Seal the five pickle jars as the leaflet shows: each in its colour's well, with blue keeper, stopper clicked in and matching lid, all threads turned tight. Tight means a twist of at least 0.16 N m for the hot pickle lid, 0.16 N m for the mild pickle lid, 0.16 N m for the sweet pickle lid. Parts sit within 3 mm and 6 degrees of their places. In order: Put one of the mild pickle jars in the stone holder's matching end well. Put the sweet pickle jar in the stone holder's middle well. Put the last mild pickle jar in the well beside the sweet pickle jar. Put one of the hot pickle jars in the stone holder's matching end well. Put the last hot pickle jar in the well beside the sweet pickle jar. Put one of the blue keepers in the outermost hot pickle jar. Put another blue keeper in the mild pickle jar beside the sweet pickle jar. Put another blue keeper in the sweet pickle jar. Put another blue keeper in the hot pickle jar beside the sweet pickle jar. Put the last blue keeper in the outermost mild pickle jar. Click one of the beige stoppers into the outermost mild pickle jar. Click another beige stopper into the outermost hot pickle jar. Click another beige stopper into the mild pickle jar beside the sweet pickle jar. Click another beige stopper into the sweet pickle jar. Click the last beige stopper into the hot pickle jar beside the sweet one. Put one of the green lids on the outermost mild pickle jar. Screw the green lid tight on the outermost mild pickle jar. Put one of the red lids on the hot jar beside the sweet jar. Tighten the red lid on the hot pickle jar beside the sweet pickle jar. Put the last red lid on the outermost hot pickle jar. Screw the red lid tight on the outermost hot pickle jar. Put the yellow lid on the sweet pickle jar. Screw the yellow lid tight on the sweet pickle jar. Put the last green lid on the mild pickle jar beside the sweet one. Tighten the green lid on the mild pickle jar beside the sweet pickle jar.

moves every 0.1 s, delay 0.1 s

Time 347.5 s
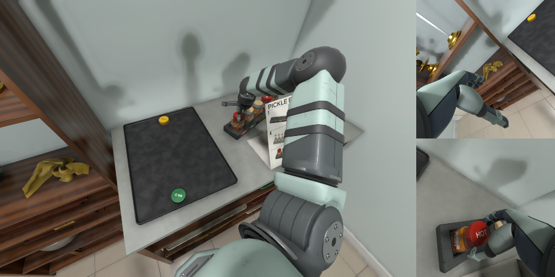C549 R541630405500600500523500597066t513500605i520579605m506579605r492534556e557539330 L405579259500600500563500422081t513510603i518411604m503411605r489410602e405527176 E461549

hold
hold
R501499499
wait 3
Rt500503500i500496500m500496500
Rt500504500i500495500m500495500
Rt500504500i500495500m500495500
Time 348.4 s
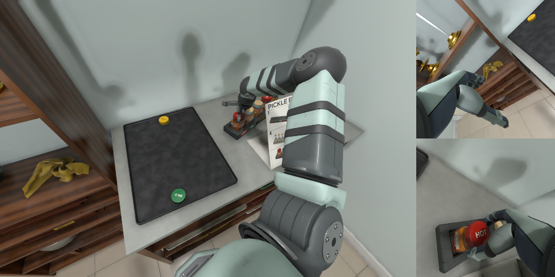C549 R541630406500600500523500597063t513501605i520576605m506577605r492534556e557539330 L405579259500600500563500422081t513510603i518411604m503411605r489410602e405527176 E461549

Rt500504500i500495500m500495500
Rt500504500i500495500m500495500
Rt500504500i500495500m500495500
Rt500504500i501500500m500495500
Rt500503500i500498500m500499500
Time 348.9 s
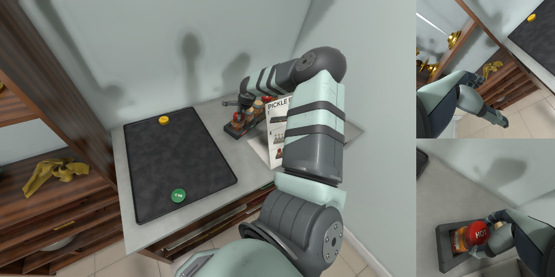C549 R541630406500600500524500597052t513506605i520571605m506570605r492534556e557539330 L405579259500600500563500422081t513510603i518411604m503411605r489410602e405527176 E461549

Rt500509500i500495500m500496499r500501498
Rt501516499i499491500m500493499r500500497
R501499499500507500500t501517498m500492498
R501498499500519500500t501518498i499490499m499491498r500500498
R501498499500531499500r500500498
R501499499500541499500i499490499r500500498
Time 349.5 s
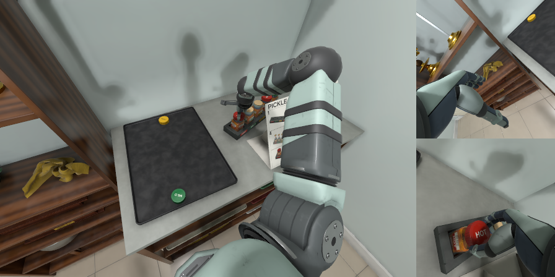C549 R541630406499600500535500594049t512508605i520570606m506569605r492534553e554539331 L405579259500600501563500422081t513510603i518411604m503411605r489410602e405527176 E461549

R501498499499546499500t502518498m500492499r500500498
R502498498499548499500
R502499498500545500500r500500498
R502499498500538500500
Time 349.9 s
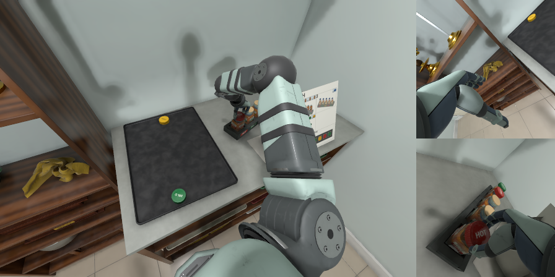C549 R542630406500600499583500556049t512507605i520569605m505568605r492534550e536547336 L405579259500600500563500422081t513510603i518411604m503411605r489410602e405527176 E461549

R502499498500527500500
R501499498r500501498
R501499498500503500500
hold
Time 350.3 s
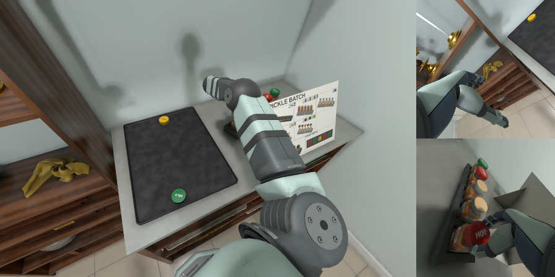C549 R541630405500600500598500520049t512507605i520569605m505568605r492534548e524559338 L405579259500600500563500422081t513510603i518411604m503411605r489410602e406527175 E461549

hold
Rt501510500i499496500m500496500
R502500499t499500500i500500501m500500501
Rt500499500i500501500m500501500
hold
R501499499t500501500i500501499m500501499
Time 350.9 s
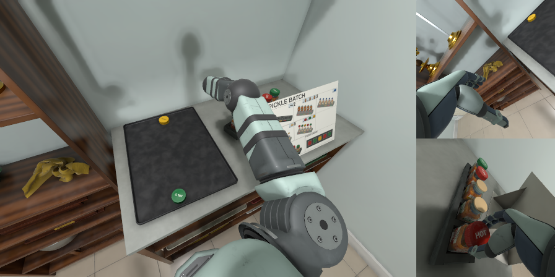C549 R541630406500600500598500520052t512504605i520570606m505569606r492535547e523560339 L405579259500600501563500422081t513510603i518411604m503411605r489410602e405527176 E461549

R501499499500498500500t500499500i500502500m500502500
R501498499500488500500t500496500i500505500m500505500r500500501
R501498499501475500500t500493500i500508500m500509500r500499504
R501498499501463500500t500494500r500499505
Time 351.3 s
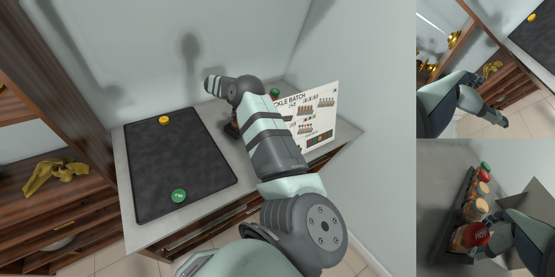C549 R542630405500600500595500530059t513501604i520573605m505572605r492535548e526557338 L405579259500600500563500422081t513510603i518411604m503411605r489410602e406527175 E461549

R500499499501455501500t500498500r500499505
R499499499500453501500t500502500r500500504
R498500499500453501500r500500503
R499500499501459500500
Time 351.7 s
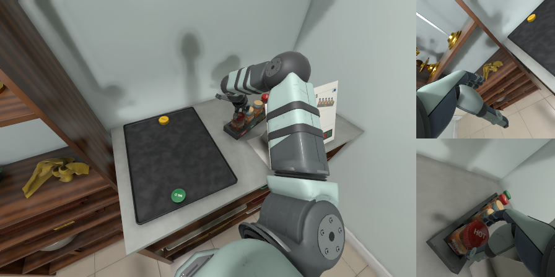C549 R541630406500600500559500581067t513499605i520578605m505578605r492534554e544542335 L405579259500600501563500422081t513510603i518411604m503411605r489410602e405527176 E461549

R500499498501467500500
R500499499500481500500
R500499499
R500499499500499500500
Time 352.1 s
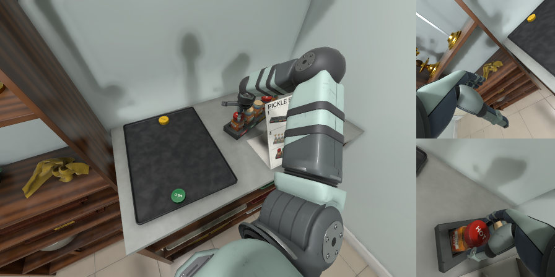C549 R541630406500600500524500597066t513500605i520578605m505578605r492534555e557539331 L405579259500600501563500422081t513510603i518411604m503411605r489410602e405527176 E461549

hold
hold
Rt500501500i500498500m500498500
Rt500505500i500495500m500495500
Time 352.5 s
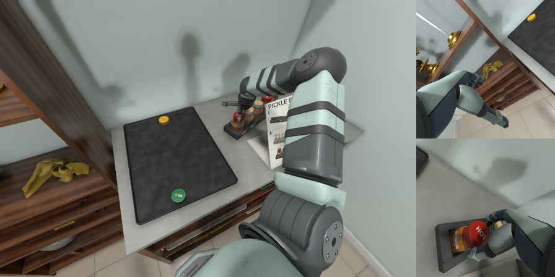C549 R541630405500600500523500597066t513500605i520578605m505578605r492534555e558539330 L405579259500600500563500422081t513510603i518411604m503411605r489410602e405527176 E461549

Ri500495500
Rt500505500i500495500m500495500
Rt500504500i500495500m500495500
Rt500504500i500495500m500495500
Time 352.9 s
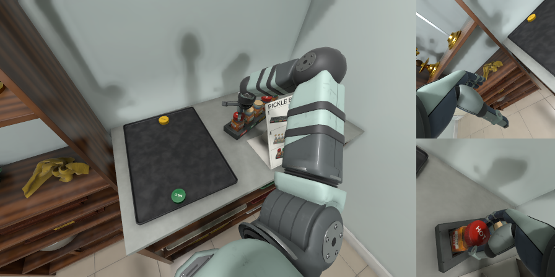C549 R541630405500600500524500597055t513505605i520572605m505573605r492534555e558539330 L405579259500600500563500422081t513510603i518411604m503411605r489410602e405527176 E461549

Rt500501500i500499500m500495500
Rt500499500m500495500
Rt500506500i500497500m500498500
Rt501514499i499493500m500496499r500500498
R500499498500502500500t501520498i499491499m500493498
R500499499500512500500t501518498m500492498r500500497
R501498499500525500500t501518498i499489499m500490498
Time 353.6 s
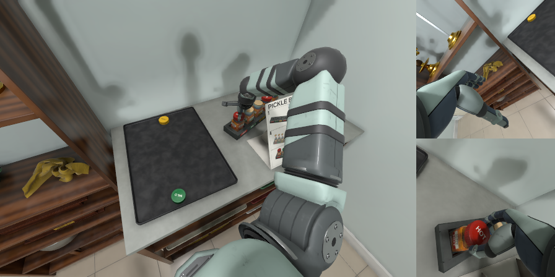C549 R541630405500600500524500597050t512507604i520570605m505569605r492534554e557539330 L405579259500600500563500422081t513510603i518411604m503411605r489410602e405527176 E461549

R500498498500537500500r500500498
R500498498500544500500r500500498
R500498498500548499500
R501499498500548499500i499491499m500492498r500500498
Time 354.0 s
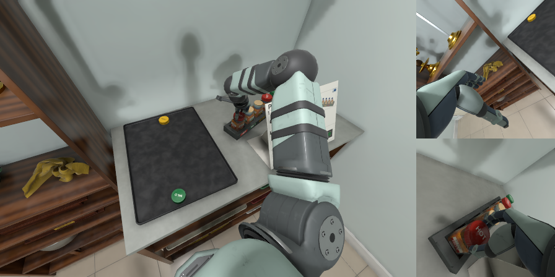C549 R541630405500600500566500576049t512507604i520569605m505568605r492534551e544542334 L405579259500600500563500422081t513510603i518411604m503411605r489410602e405527176 E461549

R501499498500542499500
R501499498500534500500
R500499498500520500500t502519498m500492499r500501498
hold
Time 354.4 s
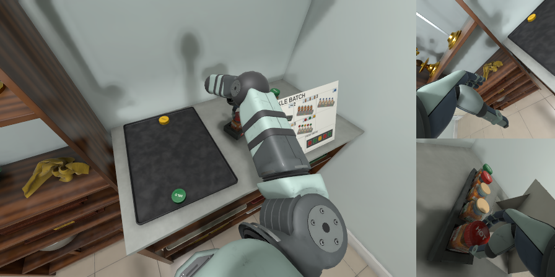C549 R541630405500600500597500526049t512507604i520569605m505568605r492534549e526557338 L405579259500600500563500422081t513510603i518411604m503411605r489410602e406527176 E461549

hold
hold
Rt502515499i499493500m500494499r500501500
R501500499t501505500i500498500m500498500
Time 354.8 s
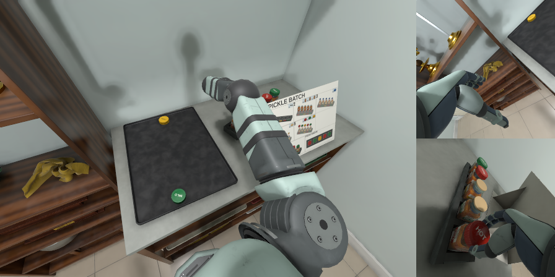C549 R541630405500600500598500519049t512507604i520569605m506568605r492535547e523560338 L405579259500600501563500422081t513510603i518411604m503411605r489410602e405527176 E461549

Rt500499500i500501500m500501500r500499500
R501499498r500499500
Ri500501500m500501500
R501499499500498500500t500499500i500501500m500501500
R502499499500488500500t500497500i500503500m500503500
